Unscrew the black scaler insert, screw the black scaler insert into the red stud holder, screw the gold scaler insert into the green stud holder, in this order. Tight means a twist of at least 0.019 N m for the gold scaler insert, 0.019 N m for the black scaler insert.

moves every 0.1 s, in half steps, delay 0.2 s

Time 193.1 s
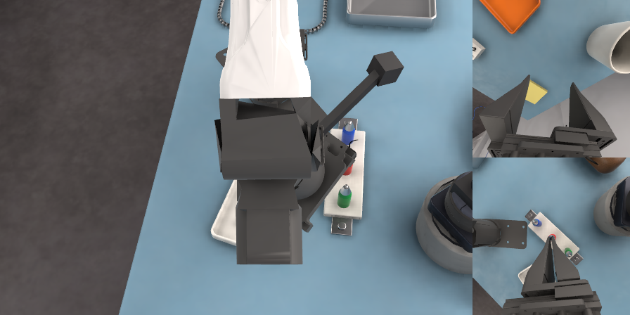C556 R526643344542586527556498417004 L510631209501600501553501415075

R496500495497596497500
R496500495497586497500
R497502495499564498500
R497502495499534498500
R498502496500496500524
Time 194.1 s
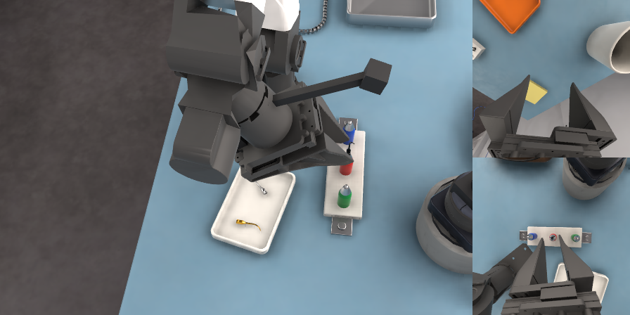C556 R526643344550586509521497402028 L510631209501600501553501415075

R502500499499388503500
R500500500501386502500
R500500500501390502500
R500500500501396502500
R501500502501402502490
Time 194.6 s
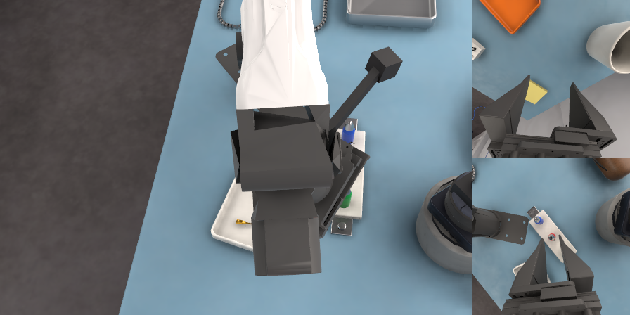C556 R526643344525587543589497454028 L510631209501600501553501415075

R501500502501414502500
R500500500501436502500
R501500497501466502500
hold
hold
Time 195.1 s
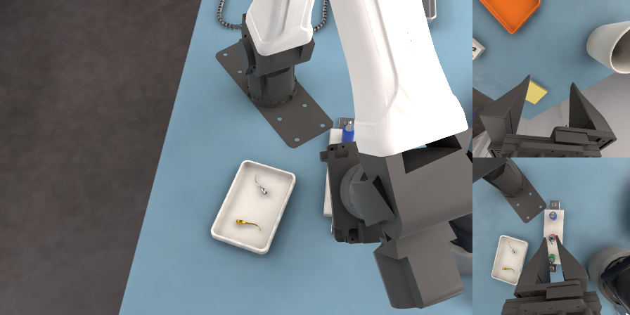C556 R527643344496587549599498512018 L510631209501600501553501415075

hold
hold
R497500499501496502482
hold
hold
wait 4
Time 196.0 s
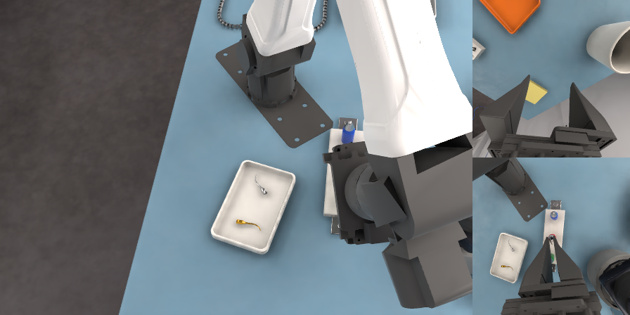C556 R527643344496587549599498512004 L510631209501600501553501415075

hold
R499500498501514502500
R499500498500544500500
R501500497500574500500
R499500498497592499500
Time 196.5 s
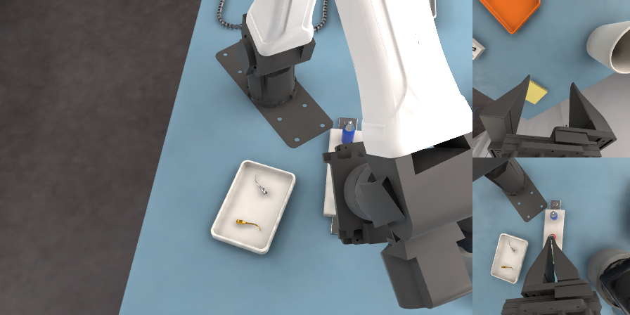C556 R526643344500587550600499502004 L510631209501600501553501415075

R498500496497598499500
R498500496497606497500
R497500495498612496500
R497500495499614498500
R496500495499610498500
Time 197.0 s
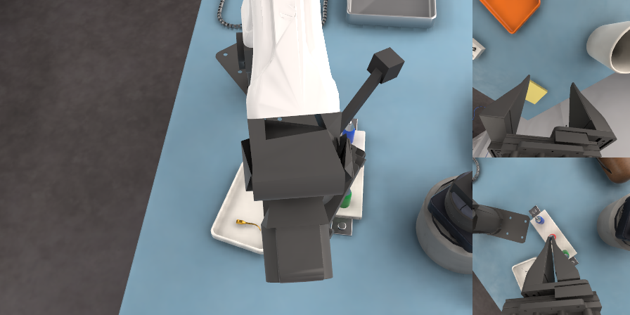C556 R526643344537587534570498429004 L510631209501600501553501415075

R496498495497604499500
R496498495497594497500
R497498495497584497500
R497500495497564499500
R497500495497534499500
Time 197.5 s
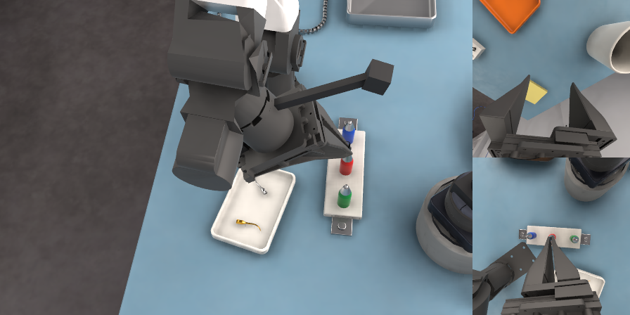C556 R526642344551586497497498400004 L510631209501600501553501415075

R499500498499498498524
R501500502500460500500
R500498500499430503500
R498498496497410503500
R499498494497400503500
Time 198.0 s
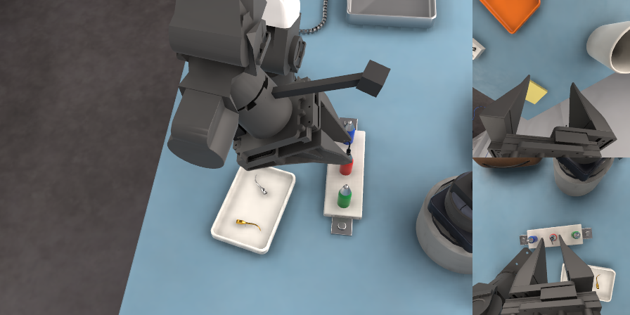C556 R526643344551586505513498401028 L510631209501600501553501415075

R501500497499392503500
R500500500499388503500
R501502502501386502500
R500502500501388502500
R500500500501394502500
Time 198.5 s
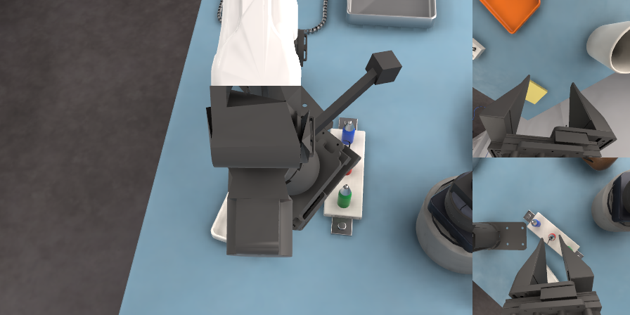C556 R526643344529587540585497447028 L510631209501600501553501415075

R500500500501404502490
R503500501501416502500
R502500499501436502500
R500498500501464502500
hold
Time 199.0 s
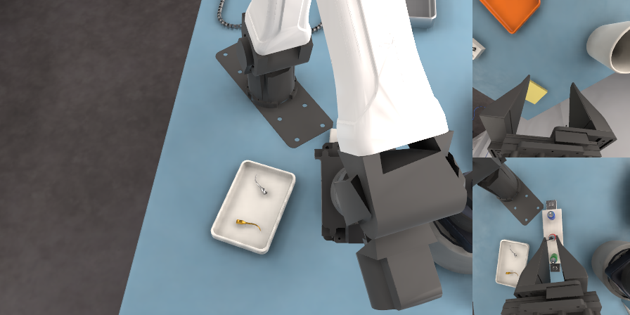C556 R526643344499587549600498507018 L510631209501600501553501415075

hold
hold
R498500496
hold
hold
R499500498501498502482
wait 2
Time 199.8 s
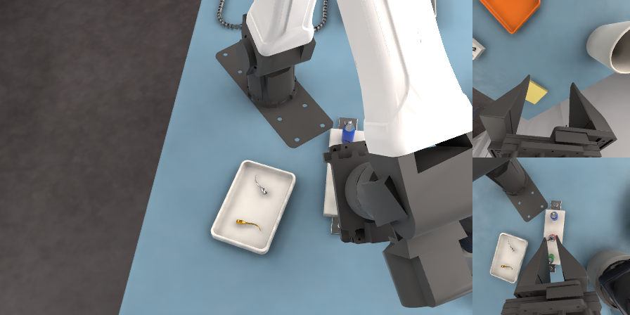C556 R527643344496587549599498512005 L510631209501600501553501415075

hold
R498500496500510500500
R498500496500534500500
R500500496500558500500
R500500496497574499500
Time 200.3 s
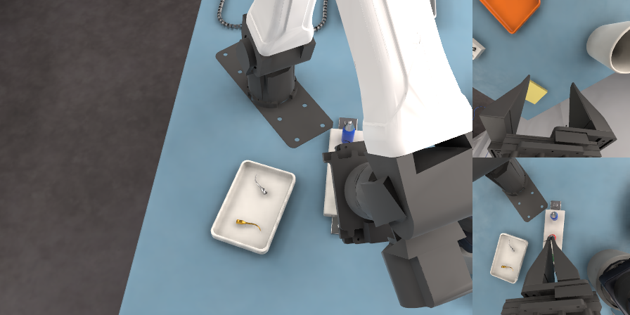C556 R526643344499587550600498505004 L510631209501600501553501415075

R498500496496580500500
R497498495497584499500
R497498495497588499500
R497498495497590499500
R497498495497588499500
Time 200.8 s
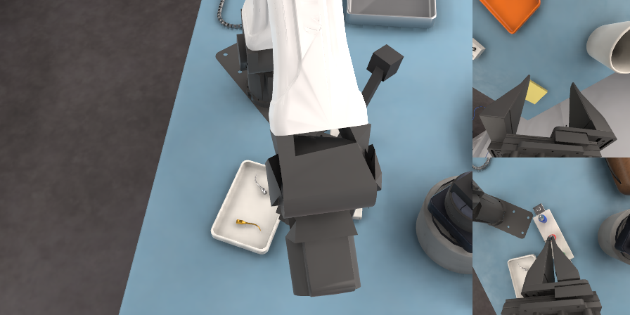C556 R526643344529586541583498444004 L510631209501600501553501415075

R497498495497584499500
R497498493497576499500
R497498493497568499500
R497498493497552499500
R497498495497530499500
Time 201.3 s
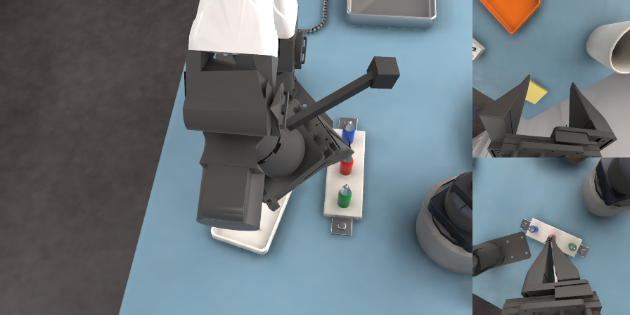C556 R526643344548586516534498406004 L510631209501600501553501415075

hold
hold
R497498495498506501524
hold
hold
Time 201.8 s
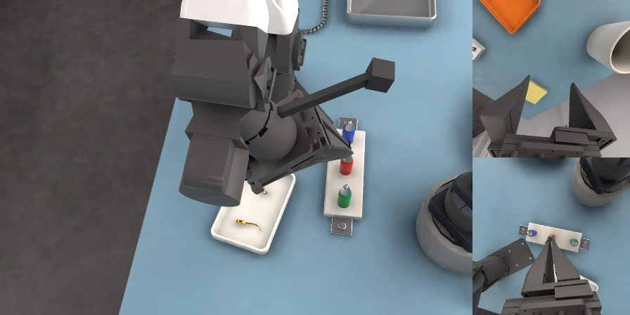C556 R526643344550586510523498403005 L510631209501600501553501415075

hold
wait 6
R500486496496502515508
R500468496491500533500
R497448493486500555500
R491436489483504567484
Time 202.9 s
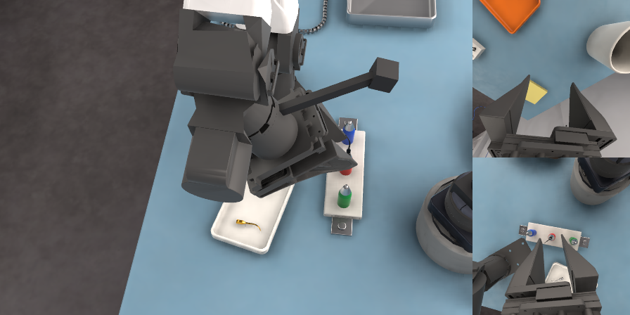C556 R526640344542591508523498403036 L510631209501600501553501415075

R470440483486514561500
R446452474491524544500
R426470464496528524500
R415484453496528511500
R409500450497530503500
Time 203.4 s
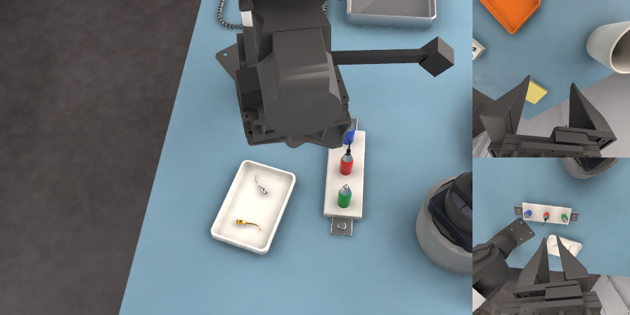C556 R517629339503600498512498401020 L510631209501600501553501415075

R409516451499530503500
R418536461499528503500
R429556469501522502500
R449572480501514502500
R467580491504508500500
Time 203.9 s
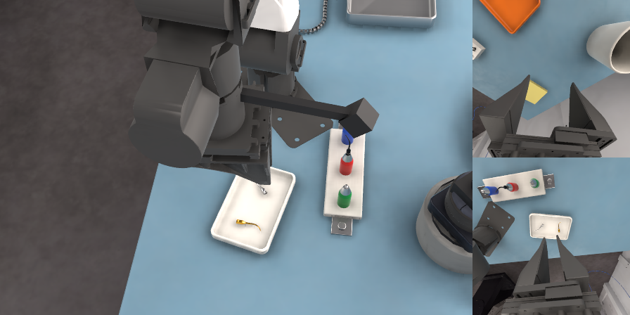C556 R498635329500600496489496401020 L510631209501600501553501415075

R481568498
R487550501
hold
R496516506
hold
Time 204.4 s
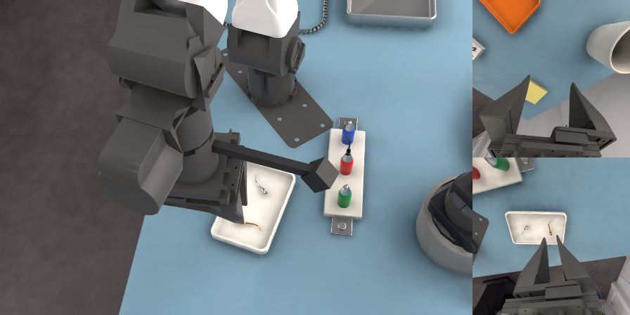C556 R494647327500600497485497401020 L510631209501600501553501415075

hold
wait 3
R498516505502500499493
R498526505
R498532505
R498528505
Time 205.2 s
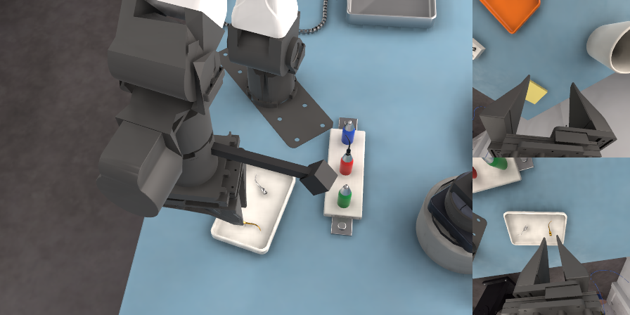C556 R493648327501600497485497401013 L510631209501600501553501415075

R498524505
R498520505
hold
hold
hold
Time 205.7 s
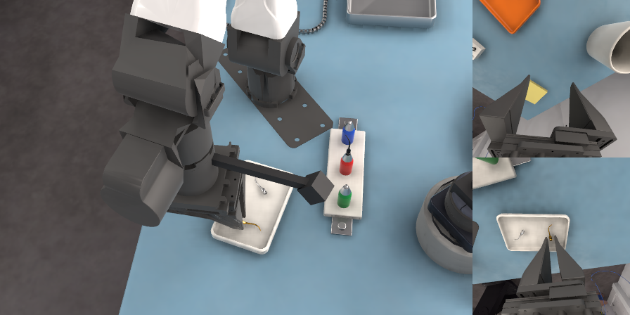C556 R493653327500600497485497401013 L510631209501600501553501415075

R501506506502500499487
hold
hold
hold
hold
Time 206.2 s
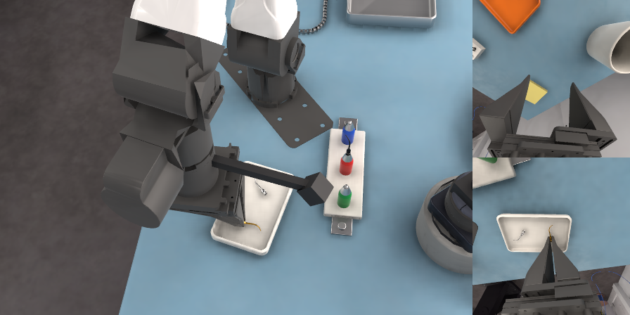C556 R493653327501600496484497401004 L510631209501600501553501415075

hold
R502494499500480500500
R506484495500458500500
R506484489498428501500
R504490485495406503500
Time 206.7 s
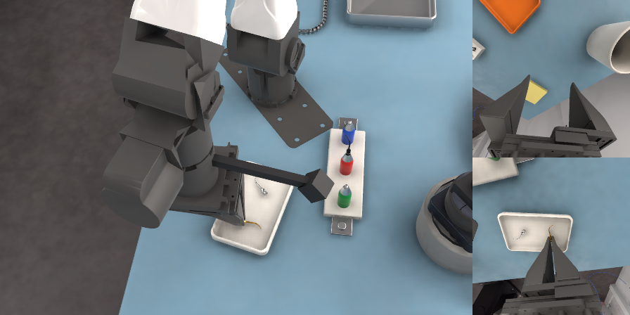C556 R494652327501600498496498400004 L510631209501600501553501415075

R505496487495390504500
R506498489498384505500
R506500489500384504500
R507500490500384504500
R507500490500384504500
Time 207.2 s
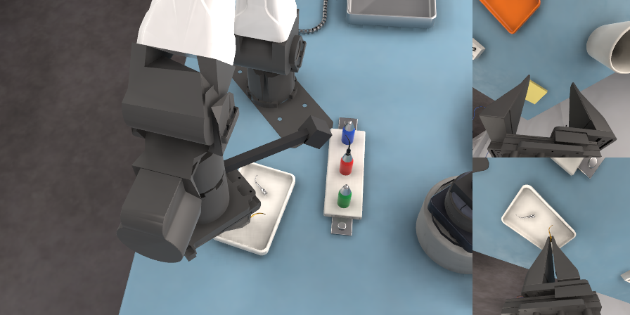C556 R495652326501600497572497431004 L510631209501600501553501415075

R507498490500384504500
R506500493500384504500
R505500497499386503500
R506504499499392503500
R507506501500400504500
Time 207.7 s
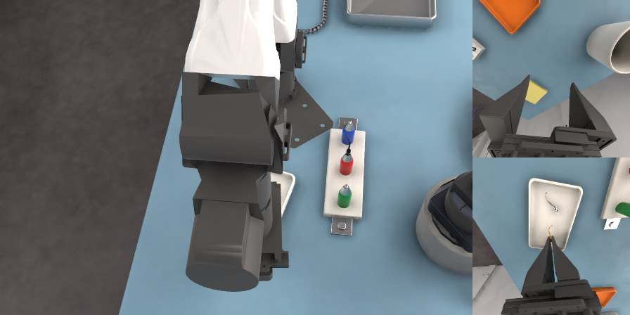C556 R497652324501600497597500526004 L510631209501600501553501415075

R505508502499424503500
R503508501499448503500
R500506500498472501500
R502504499498488501512
R500502500498496501500
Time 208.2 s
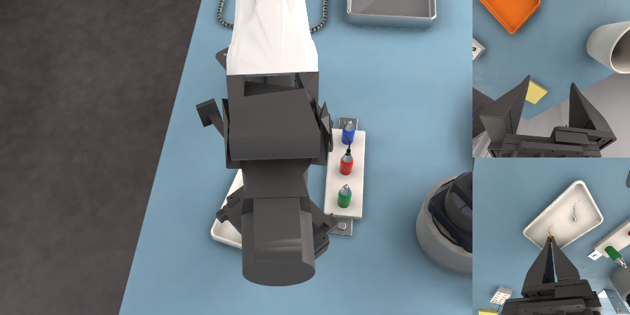C556 R498653324501600498575501566004 L510631209501600501553501415075

hold
hold
hold
hold
hold
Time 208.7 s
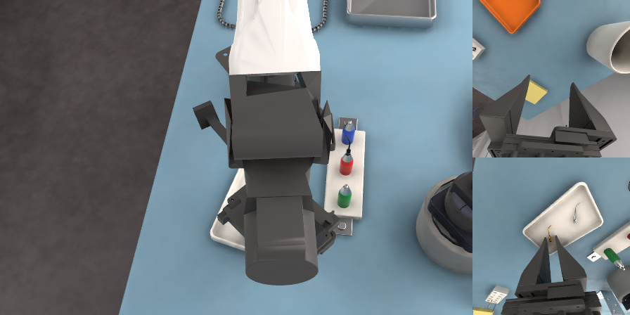C556 R498653324501600498574501567016 L510631209501600501553501415075

R500498500498498501503
R499484498497498499503
R497470497493500494500
R497464495479498483500
R498466490459498468500
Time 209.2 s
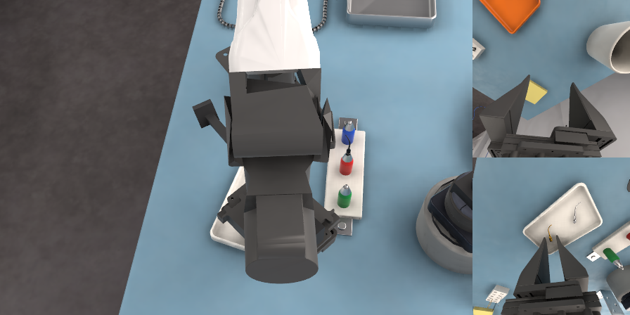C556 R498651325503600497574500567019 L510631209501600501553501415075

R497478495444498455500
R499490503437498450500
R500496504439496449500
R502498504443496452500
R502500504454498462500
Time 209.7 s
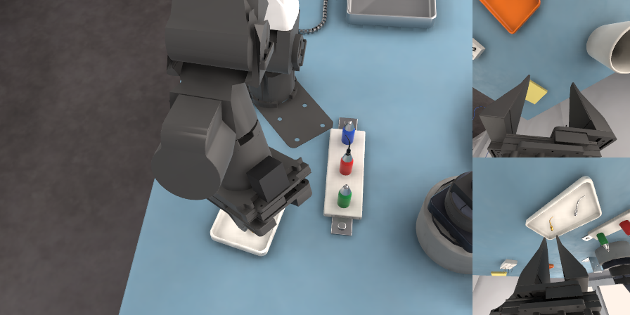C556 R497647324533585458575503566019 L510631209501600501553501415075

R503502503469498475500
R501502502483498486500
hold
hold
hold
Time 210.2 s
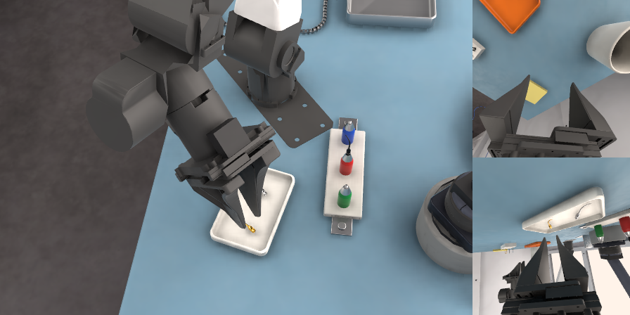C556 R496646324548565441575505566019 L510631209501600501553501415075

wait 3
R503514503501498497494
R503526503501496497500
R503530503
R505526502499496498500
R504518500499496498500
R503514501
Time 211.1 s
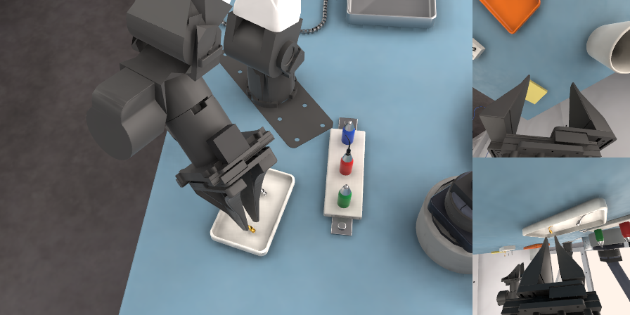C556 R497650324549566443574503568013 L510631209501600501553501415075

R503510503
hold
R504506505501498497500
hold
hold
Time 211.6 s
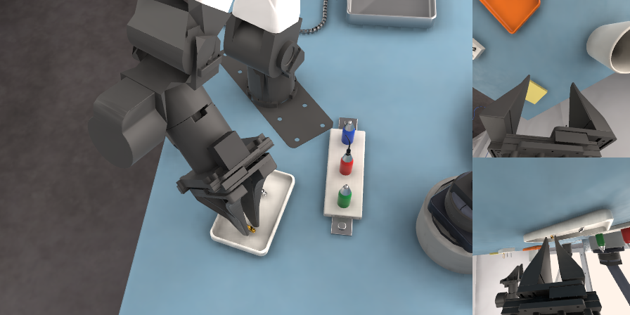C556 R497652324550565443573504568013 L510631209501600501553501415075

hold
R503506505502500499487
hold
hold
hold
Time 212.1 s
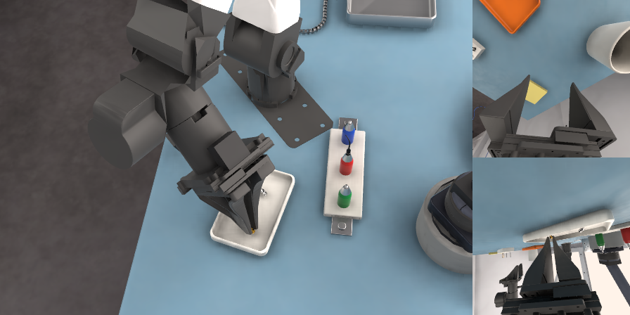C556 R497652324551565443572504569004 L510631209501600501553501415075

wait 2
R502494504
R498478501
R501456502510506507500
R499440498516508515500
R498448496511508515500
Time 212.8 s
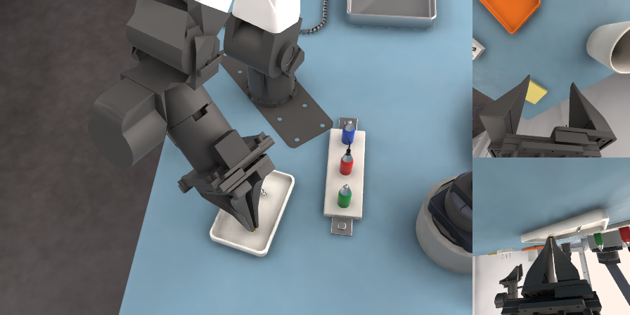C556 R498650325551565445573501569004 L510631209501600501553501415075

hold
hold
hold
hold
R504488500512508492500
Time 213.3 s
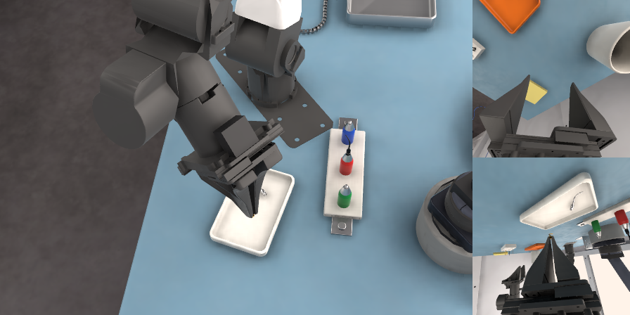C556 R497643324545572447575502566004 L510631209501600501553501415075

R512478503525518482500
R520458506543532469500
R526442508557542461500
R528440509567550458500
R531450510571554459500
R532468512574554464500
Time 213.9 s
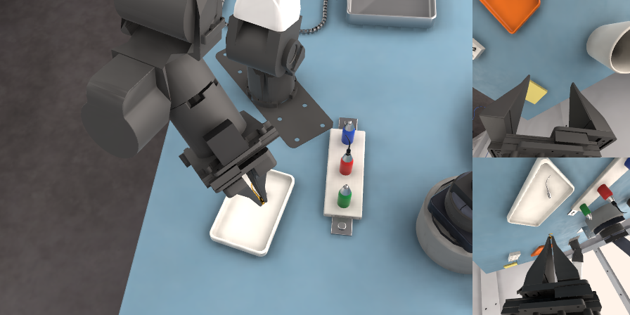C556 R502635326551575458584468544004 L510631209501600501553501415075

R534480511577554467500
R536486507577554467500
R539490508576556469500
R541496512579556475500
R542500516583554479500
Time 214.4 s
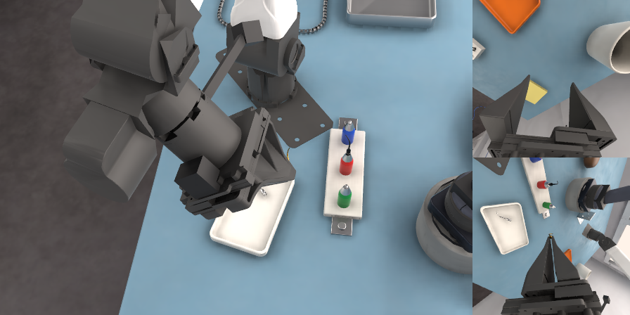C556 R510629329561577481573436476004 L510631209501600501553501415075

R545504517586552482500
R546510519587550484500
R543520518580546487500
R535532515572542489500
R527542510553532491500
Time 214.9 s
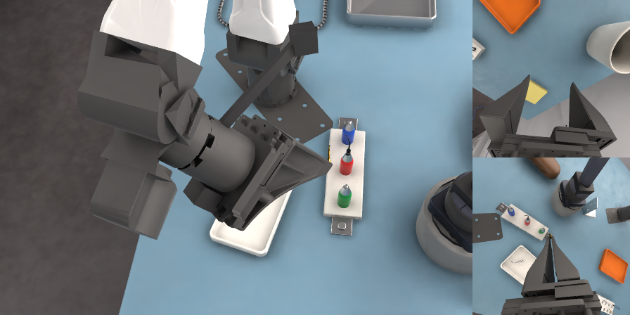C556 R520630331569573501540464416004 L510631209501600501553501415075

R518548505539522493500
R511542504524512495500
R508532503516508497500
hold
R505508502
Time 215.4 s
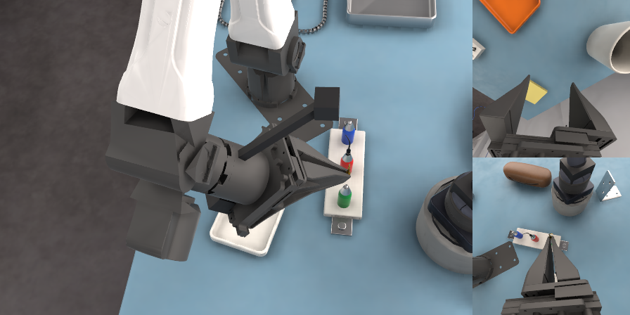C556 R524639333573567511521494402004 L510631209501600501553501415075

hold
hold
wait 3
R501508502504500498500
R498514501504500500500
R498514501
